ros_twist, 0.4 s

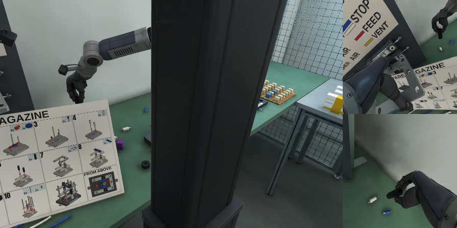R 571 -63 156, 0 0 -100, 98 20 0, 14, tips 14 32 124, 24 63 125, 6 60 124, -10 43 56, -22 41 51. L 367 236 315, 0 0 -100, -100 2 0, 96, tips 15 23 117, 22 -117 118, 5 -116 120, -12 -116 116, -29 -109 99. Base. Camera -283 233 608, 62 -59 -52, -67 -74 5

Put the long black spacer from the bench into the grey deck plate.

right_twist: {linear: {x: -0.165, y: 0.020, z: 0.153}, angular: {x: 0.00, y: 0.00, z: 0.00}}
right_gripper: {position: 0.001}
right_thumb: {thumb_x: 0.000, thumb_y: 0.006, thumb_z: -0.002}
right_index: {index_x: -0.002, index_y: -0.003, index_z: 0.000}
right_middle: {middle_x: 0.000, middle_y: -0.003, middle_z: 0.000}
right_ring: {ring_x: 0.000, ring_y: 0.000, ring_z: 0.000}
right_little: {little_x: 0.000, little_y: 0.000, little_z: 0.000}
left_twist: {linear: {x: 0.000, y: 0.000, z: 0.000}, angular: {x: 0.00, y: 0.00, z: 0.00}}
left_gripper: {position: 0.096}
left_thumb: {thumb_x: 0.000, thumb_y: 0.000, thumb_z: 0.000}
left_index: {index_x: 0.000, index_y: 0.000, index_z: 0.000}
left_middle: {middle_x: 0.000, middle_y: 0.000, middle_z: 0.000}
left_ring: {ring_x: 0.000, ring_y: 0.000, ring_z: 0.000}
left_little: {little_x: 0.000, little_y: 0.000, little_z: 0.000}
cmd_vel: {linear: {x: 0.000, y: 0.000}, angular: {z: 0.000}}
